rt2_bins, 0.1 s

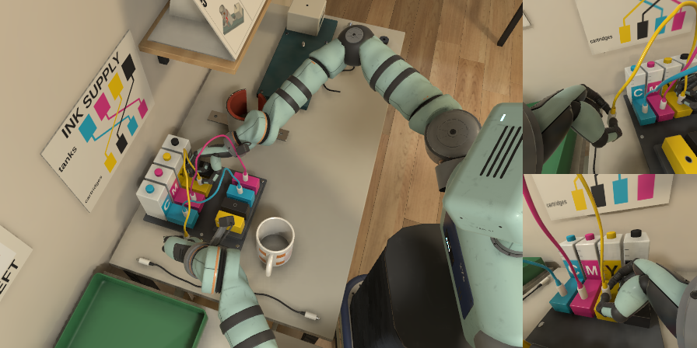R 659 -240 847, 34 71 -61, 90 -43 0, 4, tips 15 25 91, 16 46 91, 6 38 53. L 660 -71 905, -4 -53 -84, -100 7 0, 3, tips 14 -28 90, 15 -49 91, 5 -37 55. Base. Camera 500 254 1739, 0 -50 -87, -100 -1 0

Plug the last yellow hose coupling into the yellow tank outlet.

0 128 128 126 128 128 128 254 128 128 128 128 127 128 128 128 128 128 128 128 128 128 128 255 128 128 128 128 128 128 128 128 128 128 128 128
